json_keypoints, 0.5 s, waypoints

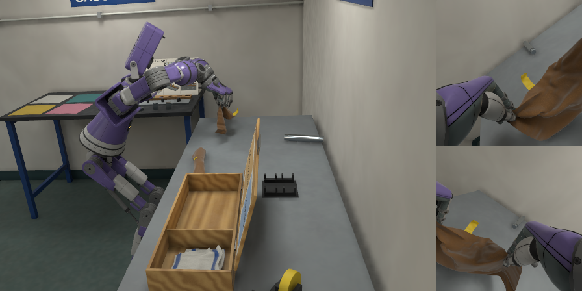R 556 -44 1050, 0 7 -100, 100 5 0, 0, tips 14 43 126, 16 54 126, 7 45 63, -10 43 56. L 564 162 993, 0 0 -100, -100 0 0, 0, tips 15 -42 126, 22 -53 126, 4 -49 126, -12 -47 122. Base. Camera 795 -2041 1628, -12 92 -37, 99 11 -6
{"right": {"points": [555.9, -52.0, 1170.2, 545.8, -44.4, 1050.5, 565.7, -43.4, 1050.5], "thumb": [14.1, 42.5, 125.5], "index": [16.2, 54.1, 126.3], "middle": [6.5, 45.4, 62.6], "ring": [-9.9, 42.6, 55.7]}, "left": {"points": [563.8, 162.0, 1112.6, 553.5, 162.3, 992.6, 573.5, 162.2, 992.5], "thumb": [15.0, -41.5, 125.7], "index": [22.1, -52.6, 126.3], "middle": [4.2, -48.5, 126.3], "ring": [-12.4, -46.9, 122.0]}, "base": [0.0, 0.0, 0.000]}

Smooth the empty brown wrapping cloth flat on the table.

{"right": {"points": [543.8, -57.5, 1199.4, 533.5, -50.0, 1079.7, 553.5, -49.0, 1079.7], "thumb": [19.2, 77.5, 108.5], "index": [23.5, 18.6, 107.4], "middle": [6.6, 44.5, 63.1], "ring": [-9.8, 42.1, 55.8]}, "left": {"points": [552.3, 163.8, 1166.1, 541.6, 164.1, 1046.1, 562.0, 164.1, 1046.0], "thumb": [18.9, -77.3, 108.7], "index": [18.4, -29.1, 115.0], "middle": [5.2, -37.6, 120.2], "ring": [-12.4, -47.2, 122.0]}, "base": [0.0, -0.1, 0.000]}
